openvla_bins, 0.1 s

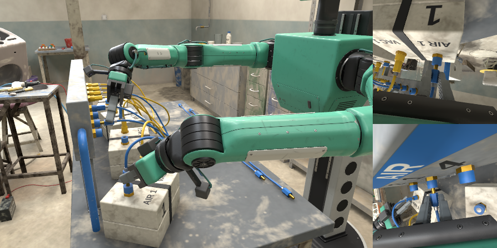R -210 -13 769, -10 92 -37, -25 34 91, 15. L -121 110 600, -71 39 59, -50 32 -81, 15. Base. Camera 1270, -1 -93 -36

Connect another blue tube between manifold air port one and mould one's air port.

124 129 127 128 128 130 0 127 134 130 127 130 126 1 128 128 128
